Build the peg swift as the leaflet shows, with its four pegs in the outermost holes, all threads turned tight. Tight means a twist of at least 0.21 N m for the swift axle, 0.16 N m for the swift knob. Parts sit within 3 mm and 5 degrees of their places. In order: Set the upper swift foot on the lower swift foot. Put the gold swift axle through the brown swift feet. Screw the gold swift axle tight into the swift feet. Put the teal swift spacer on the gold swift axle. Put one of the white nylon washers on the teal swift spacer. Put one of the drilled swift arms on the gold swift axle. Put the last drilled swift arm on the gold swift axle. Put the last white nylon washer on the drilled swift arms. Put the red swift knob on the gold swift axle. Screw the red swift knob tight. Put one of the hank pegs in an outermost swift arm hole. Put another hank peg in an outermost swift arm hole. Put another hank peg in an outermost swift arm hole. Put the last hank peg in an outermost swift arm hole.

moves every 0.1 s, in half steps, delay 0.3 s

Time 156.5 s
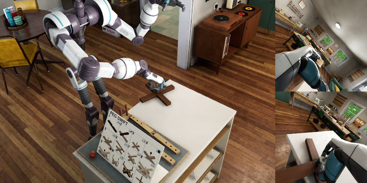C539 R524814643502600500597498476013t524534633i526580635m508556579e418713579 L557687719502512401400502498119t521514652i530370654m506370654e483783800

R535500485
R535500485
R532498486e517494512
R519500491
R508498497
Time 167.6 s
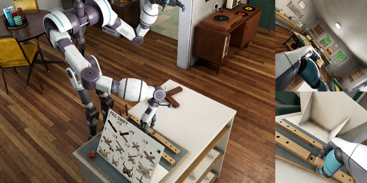C539 R502818547500600500425500434027t521534653i534581654m509581654e414737583 L557687719502512401400502498119t521514652i530370654m506370654e483784800

R508454508e503474493
R522452525500490500500
R542456549500474500500
R557468579500460500500
R563472597500452500500e518484508
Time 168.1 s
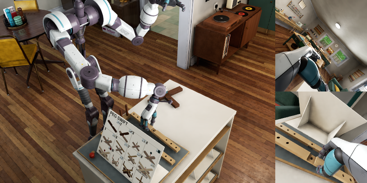C539 R505808550500600500426500433026t522535653i534581654m509581654e414732581 L557687719502512401400502498119t521513652i530370654m506370654e483784800

R558474608500448500500e519482506
R550474611500448500500e515484506
R542476614500450500500e513488506
R538474614500450500500e514484504
R532476618502450501500e514486504
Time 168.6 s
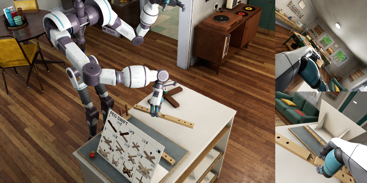C539 R518801572500600500457500410026t522535653i534581654m509581654e418728583 L557687719502512401400502498119t521514652i530370654m506370654e483784800

R525474620502452501500e513484506
R520470620503452499500e513482506
R514472619503450499500e512482507
R507478614502452501500e512488507
R505480605500454500500e511488505
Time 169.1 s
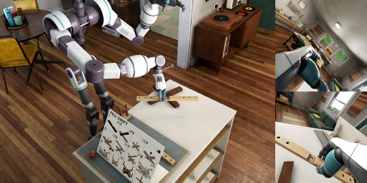C539 R527793607500600499507499400026t522535653i534581654m509581654e423723585 L557687719502512401400502498119t521514652i530370654m506370654e483784800

R500496585502460501500e506494502
R498510556502468501500e497500497
R499512528503478499500e493502495
R498510510
hold
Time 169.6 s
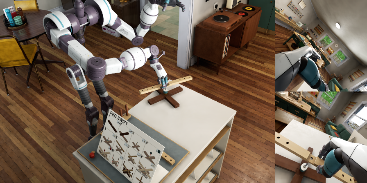C539 R528791632499600499545499411026t522535653i534581654m510581654e425721587 L557687720502512401400502498119t521514652i530370654m506370654e483784800

hold
hold
R499502497
R497506497502500496500
R498508495502498494500
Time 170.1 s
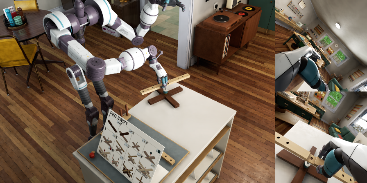C539 R528792633500600500549500413026t522535653i534581654m509581654e425721586 L557687719502512401400502498119t521514652i530370654m506370654e483784800

R498508495504498495500
R497508497
R498512499
R500512500
R500510500
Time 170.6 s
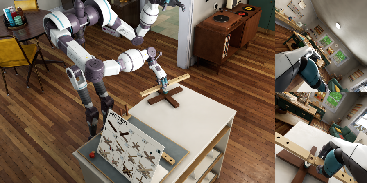C539 R527794632503600502550500413026t522535653i534581654m509581654e422723585 L557687719502512401400502498119t521514652i530370654m506370654e483784800

R500510500
R500510500
R500510500
R500510500
R500512500
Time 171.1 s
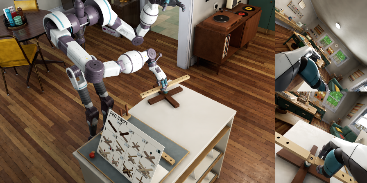C539 R527797632502600502550500413026t522535653i534581654m509581654e422725585 L557687719502512401400502498119t521514652i530370654m506370654e483784800

R500510500
R500510500
R500510500
R498510499e502498501
R500510500
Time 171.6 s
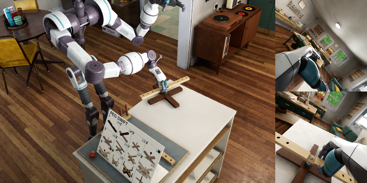C539 R527800632502600502550500413026t522535653i534581654m510581654e422727586 L557687719502512401400502498119t521513652i530370654m506370654e483784800

R500508500
R498512499
R500510500
R500510500
R500508500
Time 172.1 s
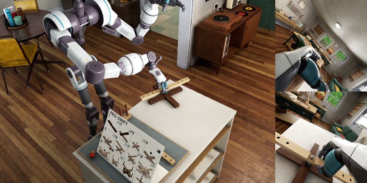C539 R527803632503600502550500413026t522535653i534581654m510581654e422728586 L557687719502512401400502498119t521513652i530370654m506370654e483784800

hold
hold
R500500500
hold
hold
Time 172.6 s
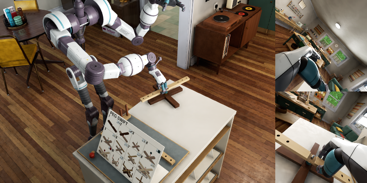C539 R527804632503600502550500413026t522535653i534581654m510581654e421728586 L557687719502512401400502498119t521513652i530370654m506370654e483784800

hold
hold
hold
Rt501519495i499491498m499490497
R500502500t500502500i500499500m500499500
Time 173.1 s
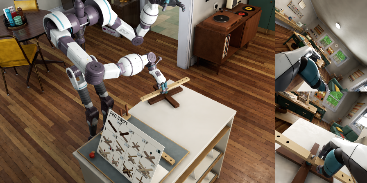C539 R527804632503600502550500413026t522535653i534581654m510581654e421728586 L557687719502512401400502498119t521513652i530370654m506370654e483784800

Rt500499500i500501500m500501500
R500500500
R500486500t500500499i500501500
R500468500498500499500t500500499i500501500m500501500
R497448497497504492500t500496500i500504500m500504500
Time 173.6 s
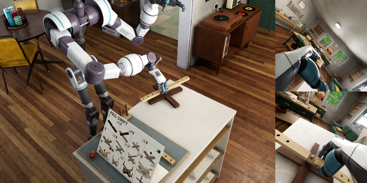C539 R527804632503600502550500413030t521532653i534582655m510583654e421728586 L557687719502512401400502498119t521514652i530370654m506370654e483784800

R490440487496512485500t500492500i500508500m500509500e486478481
R478440464493522471500t500493501i500506500m500507500e466484468
R465446444492528457500t500496500i500504500e444498458
R455460422491532450500e427514453
R450472409489534450500t500501500e423522456
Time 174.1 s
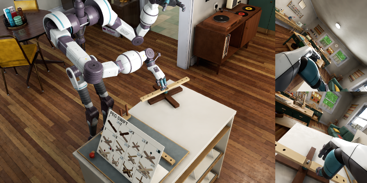C539 R526791629515599498541491409043t521526653i534589655m510590654e418724582 L557687720502512401400502498119t521514652i530370654m506370654e483784800

R450484400488534451500e421528461
R450490394488534451500e422530469
R450500389490534457500e424530474
R451506385492534462500e431530479
R454510384496532470500e440524483
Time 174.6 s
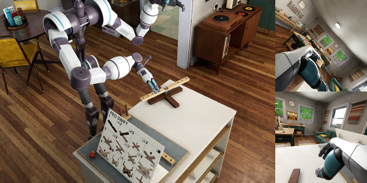C539 R516783606550584481508473404045t521526653i534590655m510591654e401728572 L557687719502512401400502498119t521514652i530370654m506370654e483784800

R457514383501532477500e445518485
R459516382506532485500e453512488
R464518382513532495500e462506492
R467524384523534508500e475498493
R469526384531534520500e490490493
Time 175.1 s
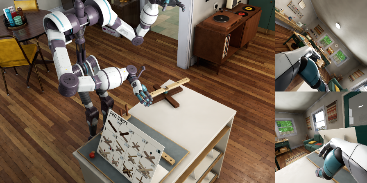C539 R504784575563567461471474408044t521526653i534590655m510591654e383734566 L557687719502512401400502498119t521514652i530370654m506370654e483784800

R476528394537532529500e508488497
R480530404540530533500e525488502
R486534416542528533500e544488510
R490540426543528536500e562490518
R494544439541526537500e580494528
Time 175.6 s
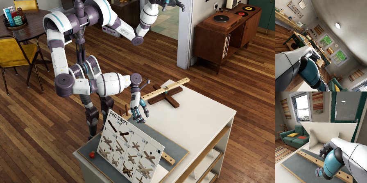C539 R495793542537587467445492417044t521526653i534590655m510591654e379733565 L557687719502512401400502498119t521514652i530370654m506370654e483784800

R496550453537524536500e590500539
R500544470528518527500e581502539
R500536485516512518500
R498520495505506509500
hold
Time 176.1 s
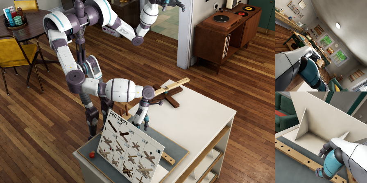C539 R492806529504600497428501430044t521526653i534590655m510591654e399732572 L557687719502512401400502498119t521514652i530370654m506370654e483783800

R500498500498500499500
hold
R500506500
R503516499
R504528500
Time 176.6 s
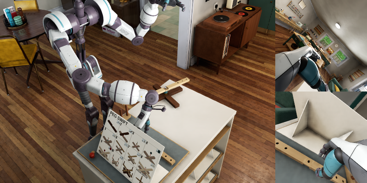C539 R492808528500600500426500432044t521526653i534590655m510591654e403733575 L557687719502512401400502498119t521514652i530370654m506370654e483784800

R504532502
R501530498
R501526498
R500524500
R499514502
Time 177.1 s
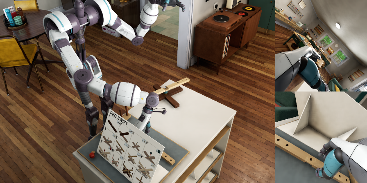C539 R492815528500600500426500432044t521526653i534590655m510591654e405736577 L557687719502512401400502498119t521514652i530370654m506370654e483784800

hold
hold
hold
Rt500502500i500498500m499498500
Rt500505500i500494500m499495500
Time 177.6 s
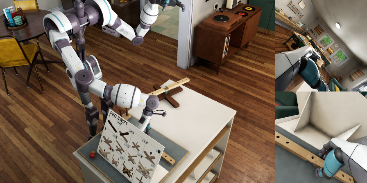C539 R492818528500600500426500432044t521526653i534590655m510591654e406737578 L557687719502512401400502498119t521514652i530370654m506370654e483784800

Rm500495500
Rt500504500i500494500m500495500
Rt500504500i500494500m500495500
Rt500504500i500494500m500495500
Rt500504500i500494500m500495500
Rt500501500i499498500m500499500
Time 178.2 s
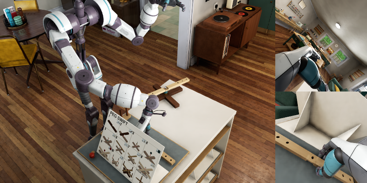C539 R492818528500600500426500432033t522531653i534584655m509585654e406737578 L557687719502512401400502498119t521514652i530370654m506370654e483784800

Rt501514497i499493498m500495498
R502502501t502527491i498487495m499489495
R502500501t504536487i497482494m499484493
R500486500
R500468500500498500500t504535487i497480493m499483493
R503454503500486500500e481474479
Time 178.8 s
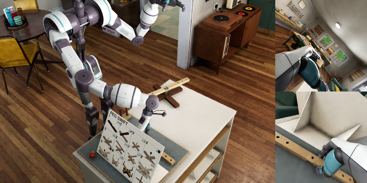C539 R492818528500600500426500432026t521535653i534581655m509581654e406737578 L557687719502512401400502498119t521513652i530370654m506370654e483784800

R509450515502470501500
R514454532502456501500
R524462552500444500500
R531470564500440500500e461480474
R535474570500438500500e470478478
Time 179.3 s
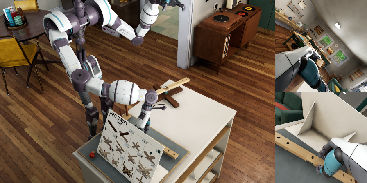C539 R494807531500600500441500419026t521535653i533581655m509581654e399732572 L557687719502512401400502498119t521514652i530370654m506370654e483784800

R539476576502438501500e475480483
R539478580502438501500e480484485
R541480581503440499500e483486488
R541478581503440499500e487486490
R542478584501438498500e492484494
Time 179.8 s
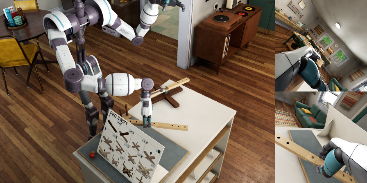C539 R504800551499600499495499400026t521535653i533581655m509581654e392727567 L557687719502512401400502498119t521514652i530370654m506370654e483784800

R543480586501438498500e495486496
R545480587503438499500e502486496
R543484588503438499500e505488498
R545480587503438499500e509488499
R546476585503438499500e512484503
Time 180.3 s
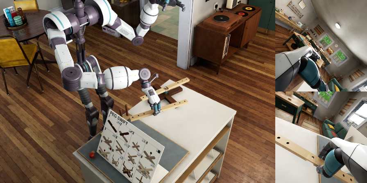C539 R515795573499600499550500413026t521535653i533581655m509581654e391723566 L557687719502512401400502498119t521514652i530370654m506370654e483784800

R543482586503438499500e517486505
R543480586503440499500e521486507
R542480584503440499500e527486509
R543482582503438499500e530486511
R542484579503438499500e536486513
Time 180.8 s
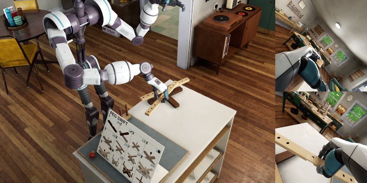C539 R526790597499600499589500455026t521535653i533581655m509581654e396719567 L557687719502512401400502498119t521514652i530370654m506370654e483784800

R541488577504440500500e540488517
R539490571503442499500e541492522
R535494565503444499500e542498525
R529506554503446499500
R525516543502450501500t503534487
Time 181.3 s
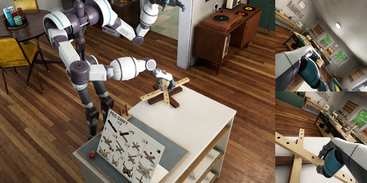C539 R536787618499600499600501510026t521535653i533581655m509581654e406715571 L557687719502512401400502498119t521514652i530370654m506370654e483784800

R518522529502462501500
R510526517503474499500
R503520508
R500506500502496501500
hold
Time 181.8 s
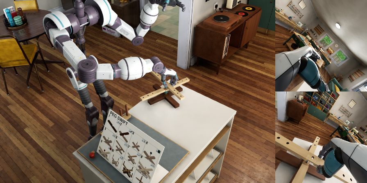C539 R542791629500600499588500548026t521535653i533581655m509581654e414720577 L557687719502512401400502498119t521513652i530370654m506370654e483784800

hold
hold
R502504501502502501500
R501508503506502502500
R498510504507500503500
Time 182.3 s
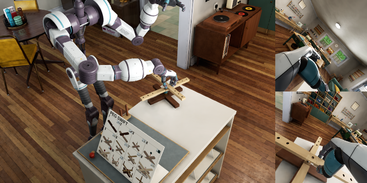C539 R541792629500600500587500550026t521535653i533580655m509581654e414721578 L557687719502512401400502498119t521513652i530370654m506370654e483784800

R498508504506500502500
R499510502
R499512502
R500512500
R500510500e504498502
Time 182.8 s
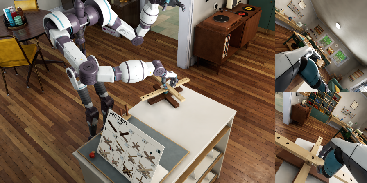C539 R541795629498600504587500549026t521535653i533580655m509581654e414724579 L557687719502512401400502498119t521514652i530370654m506370654e483784800

R500510500
R500508500
R500512500
R500512500
R500510500
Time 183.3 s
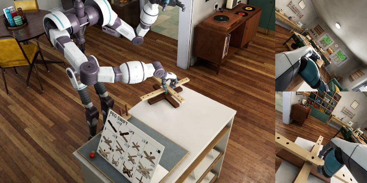C539 R541798629498600504587500549026t521535653i533580655m509581654e415724579 L557687719502512401400502498119t521514652i530370654m506370654e483784800

R500508500
R500510500
R500510500
R497510501
R497510501
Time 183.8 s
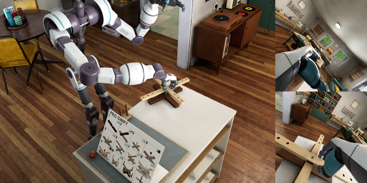C539 R542801629498600504587500549026t521535653i533580655m509581654e415726580 L557687719502512401400502498119t521514652i530370654m506370654e483784800

R500512500
R500512500
R500510500
R500508500
hold
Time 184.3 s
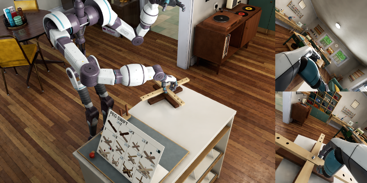C539 R541804629498600504587500549026t521535653i533580655m509581654e415728581 L557687719502512401400502498119t521514652i530370654m506370654e483784800

R500500500
hold
hold
hold
R498500499
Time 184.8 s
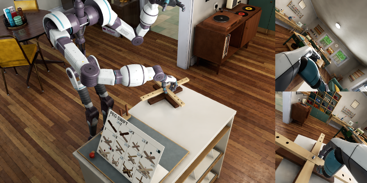C539 R542804630498600504587500549026t521535653i533580655m509581654e415729581 L557687719502512401400502498119t521513652i530370654m506370654e483784800

hold
Rt503531489i498483494m499485494
Rt501514497i499492498m500493498
R500502500499502502500t500499500i500501500m500499500
Rm500501500
R500500500500500500500i500501500
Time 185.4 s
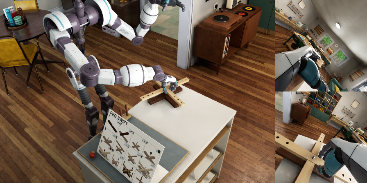C539 R541804630498600504587500549026t521535653i533580655m509581654e415728581 L557687719502512401400502498119t521514652i530370654m506370654e483784800

R500492500t500501500i500501500m500501500
R500478500t500499500i500502500m500502500
R500464500t500495500i500506500m500506500
R500460500t501492500i500508500m500509500
R499470502t501494500i500506500m500506500
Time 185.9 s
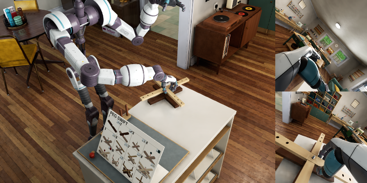C539 R541803630498600504588500548031t520532653i533582655m509583654e415727580 L557687719502512401400502498119t521514652i530370654m506370654e483784800

Rt501498500
hold
hold
hold
hold
